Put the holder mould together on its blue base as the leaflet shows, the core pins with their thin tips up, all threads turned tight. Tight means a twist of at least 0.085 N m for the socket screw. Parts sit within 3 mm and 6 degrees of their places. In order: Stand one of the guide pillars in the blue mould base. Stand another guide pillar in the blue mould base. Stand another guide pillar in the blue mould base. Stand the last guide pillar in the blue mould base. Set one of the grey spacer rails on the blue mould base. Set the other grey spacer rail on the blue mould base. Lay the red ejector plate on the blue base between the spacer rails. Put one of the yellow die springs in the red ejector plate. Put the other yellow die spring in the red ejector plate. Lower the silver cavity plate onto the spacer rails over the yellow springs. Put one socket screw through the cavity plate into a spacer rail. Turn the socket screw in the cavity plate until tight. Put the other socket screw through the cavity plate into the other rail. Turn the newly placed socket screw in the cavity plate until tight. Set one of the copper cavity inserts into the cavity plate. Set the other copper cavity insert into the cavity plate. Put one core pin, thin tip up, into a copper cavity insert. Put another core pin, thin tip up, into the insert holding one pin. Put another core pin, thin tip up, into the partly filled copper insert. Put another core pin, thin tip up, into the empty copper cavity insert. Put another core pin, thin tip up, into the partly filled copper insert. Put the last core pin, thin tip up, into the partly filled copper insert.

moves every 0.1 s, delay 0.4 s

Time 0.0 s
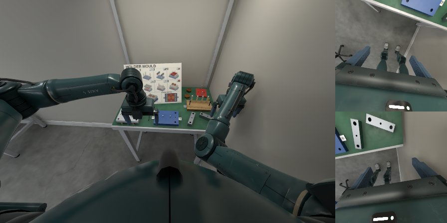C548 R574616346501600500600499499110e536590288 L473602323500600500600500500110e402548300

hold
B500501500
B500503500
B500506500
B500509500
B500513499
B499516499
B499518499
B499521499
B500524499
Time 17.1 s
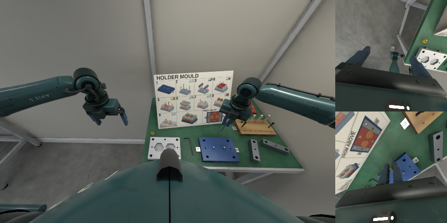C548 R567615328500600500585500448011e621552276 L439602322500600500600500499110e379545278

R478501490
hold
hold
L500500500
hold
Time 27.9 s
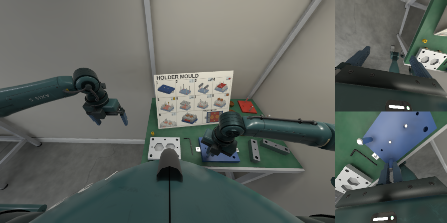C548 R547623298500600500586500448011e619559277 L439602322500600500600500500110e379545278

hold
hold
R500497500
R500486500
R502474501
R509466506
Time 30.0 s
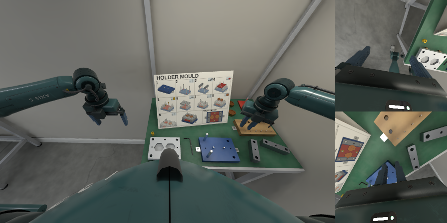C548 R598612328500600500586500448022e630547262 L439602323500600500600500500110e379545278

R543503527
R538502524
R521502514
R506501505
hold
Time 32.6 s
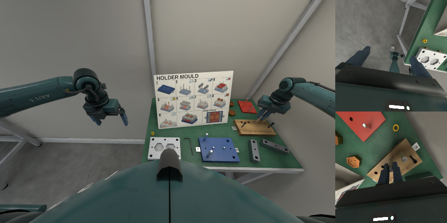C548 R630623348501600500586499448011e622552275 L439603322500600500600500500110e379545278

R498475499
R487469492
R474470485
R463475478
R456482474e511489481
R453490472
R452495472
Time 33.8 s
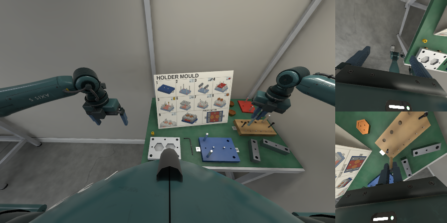C548 R600606331501600501586500449011e630545262 L439602323500600500600500499110e379545278

R476520486
R488513494
R496505498500500501500
hold
hold
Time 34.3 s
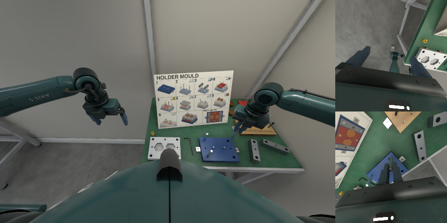C548 R580615319501600500586500448011e629549263 L439602323500600500600500500110e379545278

hold
R501500500
R501501500
R500504500
R500505500
R500506500
R500506500
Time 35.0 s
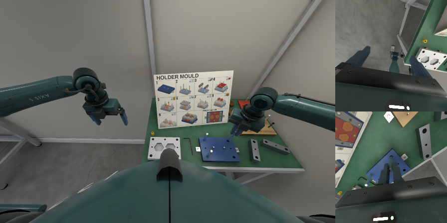C548 R579616318500600500586500448011e629549263 L439602322500600500600500500110e379545278

R500506500
R500505500
R500505500
R500505500
R500506500
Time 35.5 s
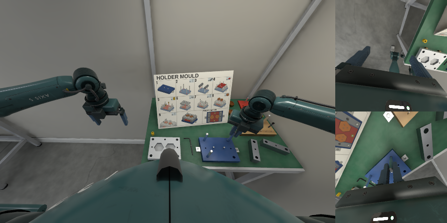C548 R579619318500600500586500448011e628550264 L439602322500600500600500500110e379545278

R500506500
R500505500
R500504500
hold
hold
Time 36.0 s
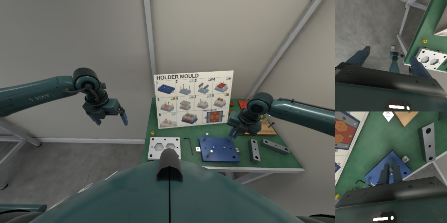C548 R579622318500600500586500448011e628551264 L439602322500600500600500500110e379545278

R500500500
hold
hold
hold
R500500500500500500511
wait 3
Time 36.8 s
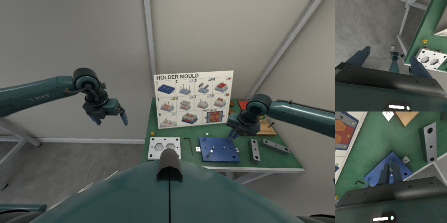C548 R579623318500600500586500448011e628551264 L439602322500600500600500500110e379545278

R500496500
R500486500
R502474501
R508465504500498500500
R519468508500495500500
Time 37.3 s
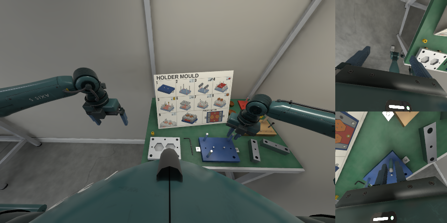C548 R579623318500600500586500448022e628551264 L439602322500600500600500499110e379545278

R533484515500492500500
R543498521499490500500
R546505522499489500500
R546505522500488499500
R546505522501488499500
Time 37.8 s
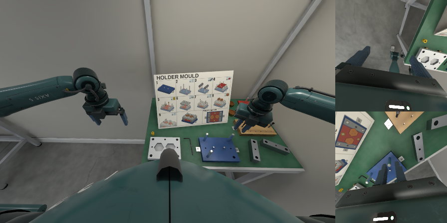C548 R587609322500600501589501454022e630547261 L439602323500600500600500500110e379545278

R546505523500489500500
R547505522500489500500e496500510
R547505522500489499500e494500514
R546504523501489499500e492501518
R545505522501489499503
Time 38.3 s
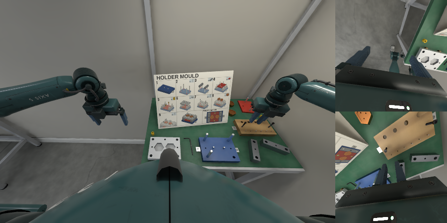C548 R611611334500600500597500474022e629547262 L439602323500600500600500499110e379545278

R542504521501489499500
R533504516500491499500
R517502509
R505500503
hold
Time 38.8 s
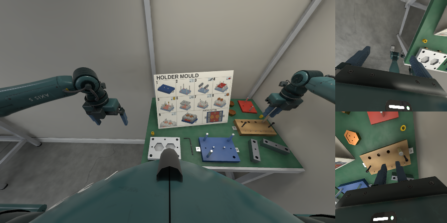C548 R636614345500600500600500494025e624548272 L439602322500600500600500499110e379545278

hold
hold
hold
R499509501
R499517501500499500500
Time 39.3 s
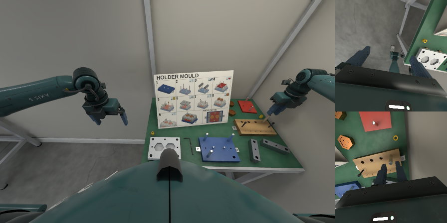C548 R640614348500600500600500498025e622549276 L439602323500600500600500500110e379545278

R499521501
R500517500
R500511500
hold
R500501500
hold
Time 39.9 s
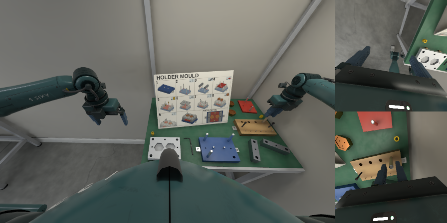C548 R640621348500600500600500499025e621552277 L439602322500600500600500500110e379545278

R500500500500500500475
R500500500
hold
hold
hold
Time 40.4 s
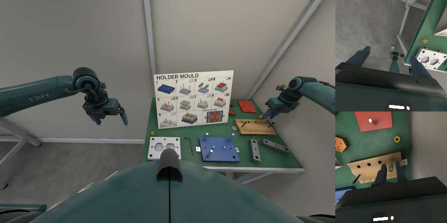C548 R640623348500600500600500499023e621553277 L439602323500600500600500500110e379545278

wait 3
R500489500
R498477499
R491471493
R481472484
R471479476
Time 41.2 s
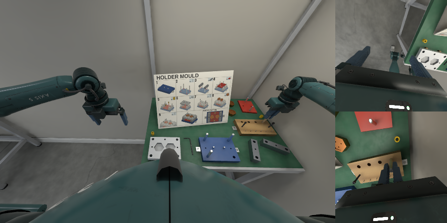C548 R640622348500600500600500499011e621552277 L439602322500600500600500499110e379545278

R464487471
R460492467
R460494467
R459497467
R459499468
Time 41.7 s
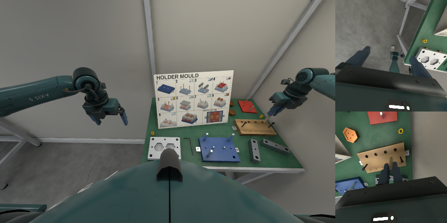C548 R633610342501600501600499499011e627547267 L439602323500600500600500500110e379545278

R459502467
R460505467
R460508468
R460511468
R460513468
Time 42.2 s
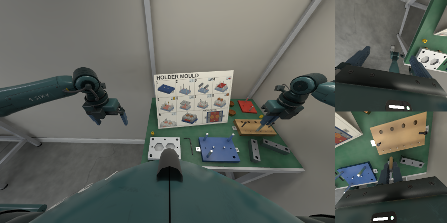C548 R609607323501600501600499499011e633544251 L439602322500600500600500500110e379545278

R462514469e500500501
R465513472500500501500
R470510477
R482506485
hold
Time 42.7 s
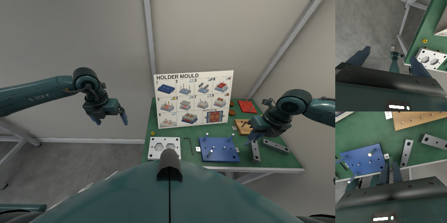C548 R590612307501600500600499499011e634544248 L439602323500600500600500500110e379545278

hold
hold
hold
hold
R500501500
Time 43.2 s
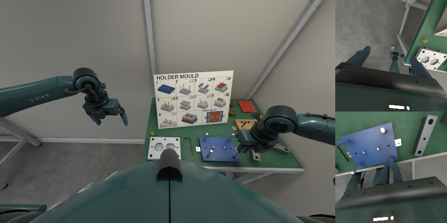C548 R578616297500600500600500499011e633545249 L439602322500600500600500499110e379545278

R501502500
R501504500
R500505500
R499505500
R500505500
R500505500
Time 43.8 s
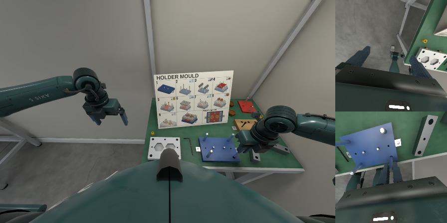C548 R578617297500600500600500499011e633545249 L439602322500600500600500499110e379545278

R500506500
R500506500
R500506500
R500505500
R500505500
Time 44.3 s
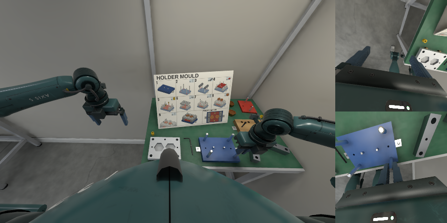C548 R578620297500600500600500499011e633546250 L439602323500600500600500500110e379545278

R500505500
R500503500
hold
hold
R500502500500500500511
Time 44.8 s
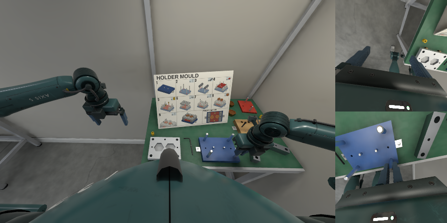C548 R578623297500600500600500499011e633547250 L439602322500600500600500500110e379545278

hold
R500501500
hold
R500492500
R500480500
R504471501500502500504
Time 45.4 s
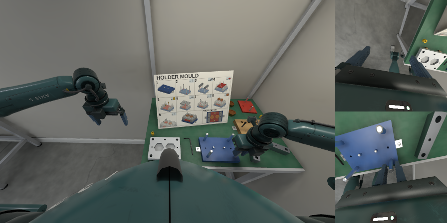C548 R578624297500600500600500498022e633547251 L439602322500600500600500500110e379545278

R512469504500504500500
R524482507500508500513
R537504511499512500500
R546521514499515500509
R549526515500516500500
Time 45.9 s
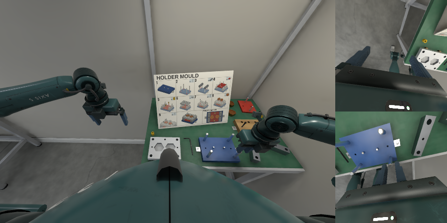C548 R580613298500600501600500496026e634544247 L439602323500600500600500500110e379545278

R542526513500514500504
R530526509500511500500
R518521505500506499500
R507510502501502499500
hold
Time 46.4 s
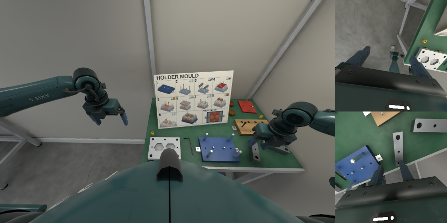C548 R603621305499600499596500471047e635542242 L439602323500600500600500499110e379545278

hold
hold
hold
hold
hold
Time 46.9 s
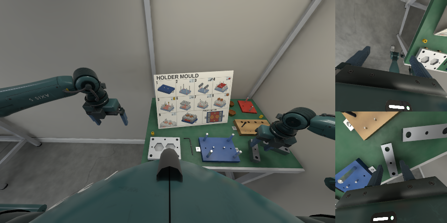C548 R607627306500600500594500465047e635543243 L439602323500600500600500500110e379545278

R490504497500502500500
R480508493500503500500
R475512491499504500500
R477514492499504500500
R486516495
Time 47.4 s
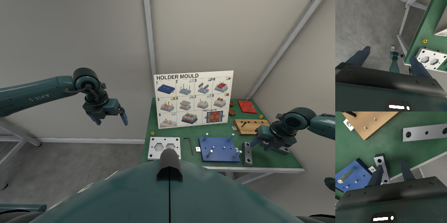C548 R606627306500600500593500464047e635543243 L439602323500600500600500500110e379545278

R495516498
R500511500
R500505500
hold
hold
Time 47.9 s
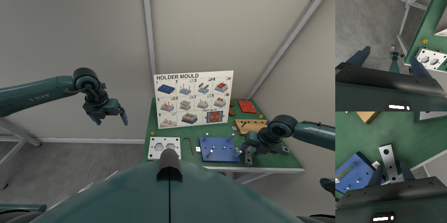C548 R597634303500600499592500460047e634546246 L439602322500600500600500499110e379545278

R500500500501500500460
R500500500501500500460
R501500500500500500460
R501500500499500500463
R501500500
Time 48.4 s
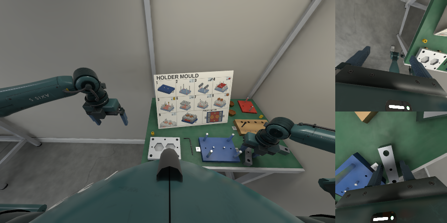C548 R597636303500600500592500460046e634547247 L439602322500600500600500499110e379545278

R501500500500500500500
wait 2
R501482500
R499464500
R493454503501498500500
R487455504500495500500
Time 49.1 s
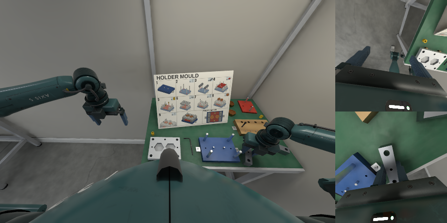C548 R597636303500600500592500460028e634547247 L439602323500600500600500500110e379545278

R481463506500489500500
R476473507500484500500
R472479508500481500500e497502520
R471482509500481500500e495502524
R475492507500485500500
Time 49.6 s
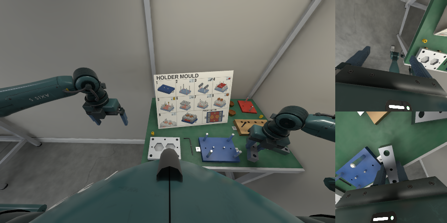C548 R594618304500600500594500465028e634543245 L439602322500600500600500500110e379545278

R482501505500490500500
R491503503500495500500
R497500501
hold
hold
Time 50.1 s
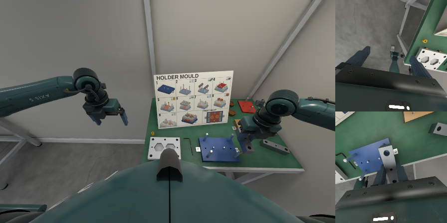C548 R580611307500600500600500495028e632546256 L439603322500600500600500500110e379545278

R500498500501499501500
R500499499
R500501499
R500503500
R500504500
R500503500
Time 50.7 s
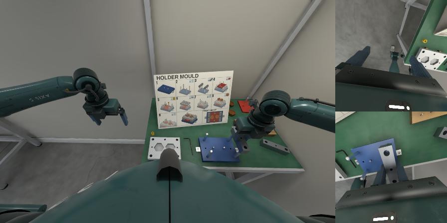C548 R578612308500600500600500499028e632546256 L439603322500600500600500499110e379545278

R500503500
R499504500
R499504499
R500502499
hold
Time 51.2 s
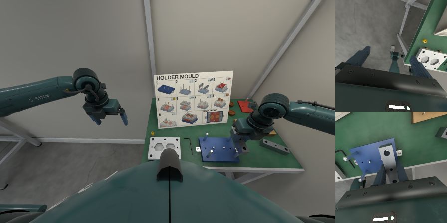C548 R579615308500600500600500499028e631547256 L439603322500600500600500499110e379545278

R500499500
hold
R500498500
R500504500
R500515500
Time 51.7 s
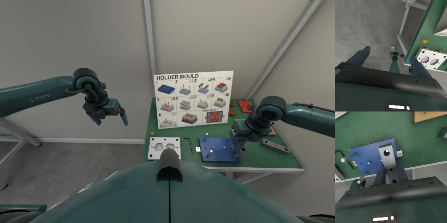C548 R578617308500600500600500499028e631548256 L439603322500600500600500500110e379545278

R500524499
R500527500
R499523500
R499515500
R500506500
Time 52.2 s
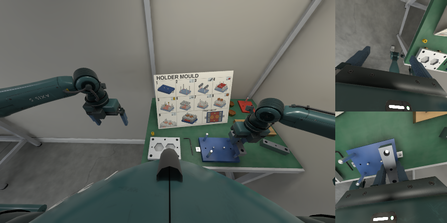C548 R578620308499600500600501499028e631549257 L439603322500600500600500500110e379545278

hold
R500500499
hold
hold
R500498500
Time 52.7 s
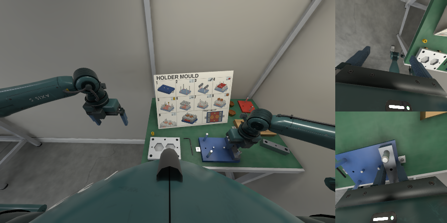C548 R578631308500600500600500499028e630552258 L439603322500600500600500500110e379545278

hold
hold
hold
R500500500500500500510
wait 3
R500496500
R500486499
R506478500499497500500
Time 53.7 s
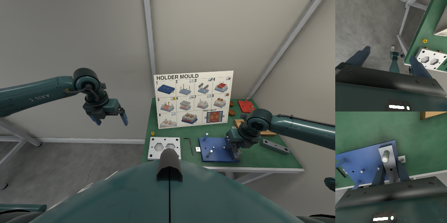C548 R579631308500600500600500499038e630552258 L439603323500600500600500499110e379545278

R520477501498489500500
R534480501496482500503
R543484501495477499500
R547489501494474498503
R549494502494473497500
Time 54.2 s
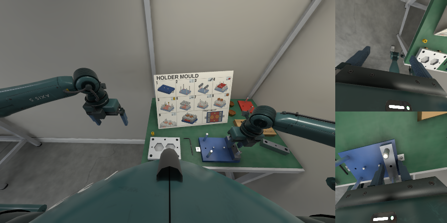C548 R581624308500600499600500503038e632549255 L439603323500600500600500500110e379545278

R549499503494472497500
R549505503495472497500
R549510502495473496504
R549514502496473495500
R546515503496474495500
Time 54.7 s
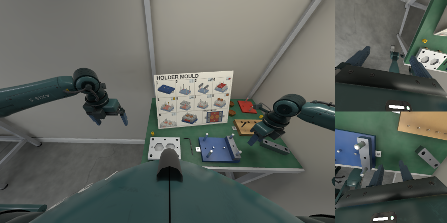C548 R604618309505599491589500546042e634545249 L439603323500600500600500499110e379545278

R540514503497477495500
R530511503498483496500
R515506501499491498500
hold
hold
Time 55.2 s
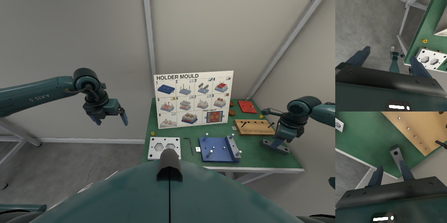C548 R630624310517598487557501582046e634545248 L439603323500600500600500499110e379545278

hold
R500510500501501500500
R500520500501501499500
R499523500501500499500
R499520500
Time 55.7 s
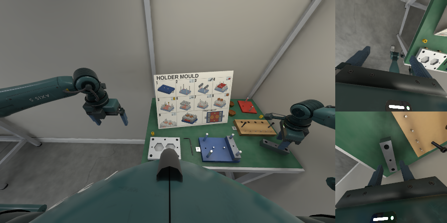C548 R636627311521597488547500588046e634546248 L439603323500600500600500500110e379545278

R500512500
R500505500
hold
hold
R500500500500500500460
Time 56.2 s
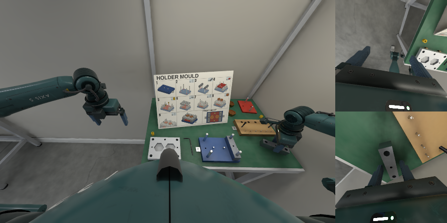C548 R635636311522597489547499588046e633549250 L439603323500600500600500500110e379545278

R500500500500500500460
R500500500500500500460
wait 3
R500500500500500500461
hold
hold
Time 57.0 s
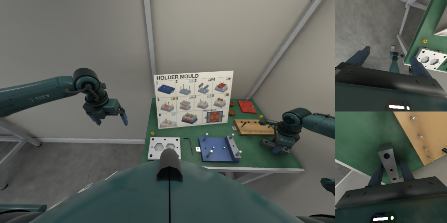C548 R635636311522597489547499588039e633549250 L439603323500600500600500499110e379545278

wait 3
R494486500500503500500
R485473500500506500500
R470467500501511500500e501491501
R455470498500516500500e499495507
R450473499500519500500e498500509
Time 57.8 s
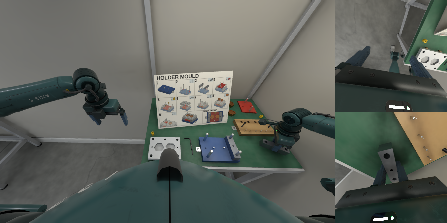C548 R635636310522597489548499588028e633548250 L439603322500600500600500499110e379545278

R449475499500519500500e497502512
R449477498500519500500e495502517
R448478498500519500500e494503519
R447480499500519500500e492504523
R446483499500519501500e490506525
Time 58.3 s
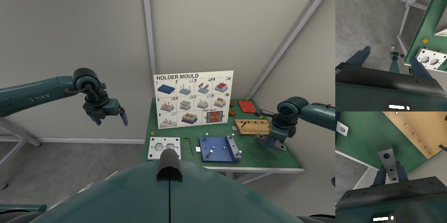C548 R618623310519597485566499575028e633546251 L439603322500600500600500500110e379545278

R445486499500519501500e488507527
R445489498500519501500e486507528
R445491499500519500500e483509530
R444493499500519500500e480508532
R444495499500519500500
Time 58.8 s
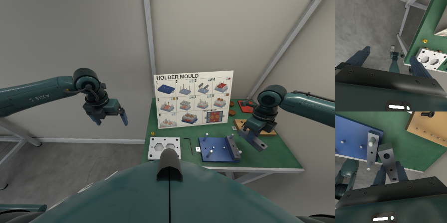C548 R590613309512597479588499547028e629548262 L439603322500600500600500500110e379545278

R447496498500518501500
R458502499500514501500
R471508499500510500500
R486507500500506500500
hold
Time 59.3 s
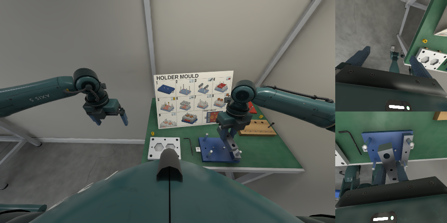C548 R561609308504597477599499514028e620553278 L439603322500600500600500500110e379545278

R500498500
hold
hold
R500499500
R500500500
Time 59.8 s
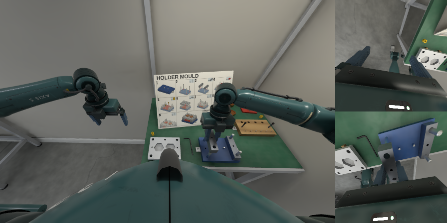C548 R548612308500597476600499498028e613557285 L439603322500600500600500499110e379545278

R500502500
R500503500
R500504500
R500504500
R500504500
R500504500
